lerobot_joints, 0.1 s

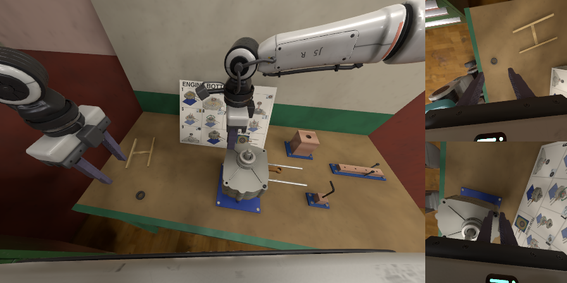R joints 111 21 -112 98 -71 75 164, 442 -69 179, -1 -1 -100, 100 -7 0, 16. L joints 114 67 -107 129 100 -88 -40, 345 271 196, 0 0 -100, 98 -17 0, 62. Torso joints 386. Base. Camera 146 -2 550, 63 -1 -77, -2 -100 0
{"right_j1.pos": 111.4, "right_j2.pos": 20.9, "right_j3.pos": -111.8, "right_j4.pos": 97.8, "right_j5.pos": -71.3, "right_j6.pos": 75.0, "right_j7.pos": 164.5, "right_grip.pos": 13, "left_j1.pos": 113.8, "left_j2.pos": 67.4, "left_j3.pos": -107.3, "left_j4.pos": 128.6, "left_j5.pos": 100.1, "left_j6.pos": -88.2, "left_j7.pos": -40.3, "left_grip.pos": 48, "t1.pos": 386.2, "forward.pos": 0.0, "left.pos": 0.0, "turn_left.pos": 0.0}

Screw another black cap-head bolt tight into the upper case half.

{"right_j1.pos": 110.9, "right_j2.pos": 21.4, "right_j3.pos": -111.0, "right_j4.pos": 98.1, "right_j5.pos": -71.8, "right_j6.pos": 75.4, "right_j7.pos": 158.4, "right_grip.pos": 13, "left_j1.pos": 113.8, "left_j2.pos": 67.4, "left_j3.pos": -107.3, "left_j4.pos": 128.6, "left_j5.pos": 100.1, "left_j6.pos": -88.2, "left_j7.pos": -40.3, "left_grip.pos": 48, "t1.pos": 386.2, "forward.pos": 0.1, "left.pos": -0.1, "turn_left.pos": 0.0}
